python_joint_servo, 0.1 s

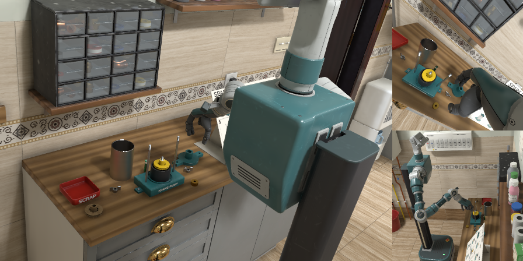R joints 17 52 -27 126 30 -80 44, 476 -204 1055, 1 0 -100, 100 1 1, 52, tips 15 13 124, 24 80 125, 6 81 126, -10 40 66, -21 39 59. Torso joints 869. Base. Camera -349 691 1721, 60 -65 -47, -66 -73 15
arm.servo_j([0.304, 0.904, -0.472, 2.204, 0.530, -1.393, 0.769])
arm.gripper.move(0.052)
arm.move_thumb(0.015, 0.013, 0.124)
arm.move_index(0.024, 0.080, 0.125)
arm.move_middle(0.006, 0.081, 0.126)
arm.move_ring(-0.010, 0.040, 0.066)
arm.move_little(-0.021, 0.039, 0.059)
torso.move(0.869)
base.move(0.000, 0.000, 0.000)

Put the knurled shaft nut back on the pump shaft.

arm.servo_j([0.178, 0.937, -0.460, 2.159, 0.478, -1.250, 0.768])
arm.gripper.move(0.046)
arm.move_thumb(0.015, 0.017, 0.125)
arm.move_index(0.024, 0.076, 0.125)
arm.move_middle(0.006, 0.077, 0.125)
